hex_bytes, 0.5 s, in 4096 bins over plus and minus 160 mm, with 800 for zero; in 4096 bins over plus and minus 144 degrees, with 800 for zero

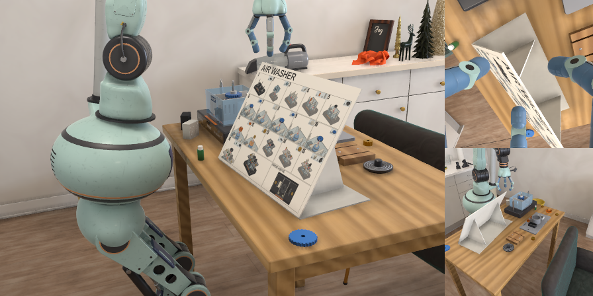R 122 192 1336, 0 100 1, 83 1 -55, 65, tips 0 -41 147, 35 20 146, -36 20 146. Base. Camera 496, -1 34 94, 100 4 0

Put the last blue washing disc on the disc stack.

3D3C4A7D680080080089E800800800800800800800800800800800800
